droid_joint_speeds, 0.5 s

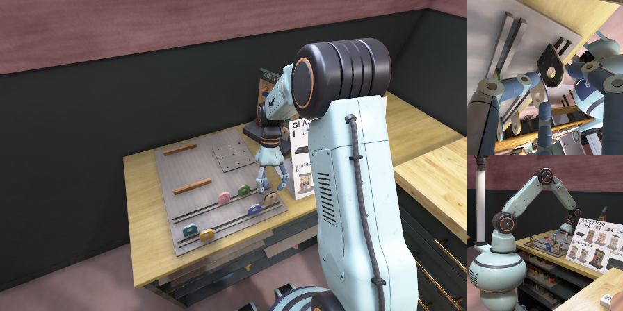R joints 14 34 99 5 69 162, 365 -84 84, -46 18 -87, -88 -4 46, 48, tips 0 -17 147, 34 19 147, -34 19 147. Torso joints 270. Base. Camera 45 180 697, 61 -25 -75, -38 -92 0

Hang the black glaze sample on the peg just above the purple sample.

[-0.04, 0.09, 0.05, -0.05, -0.13, -0.07, 0.66, 0.000, 0.000, 0.000, 0.000, 0.000, 0.000, 0.000, 0.000, 0.000, 0.000, 0.000, 0.000, 0.000]
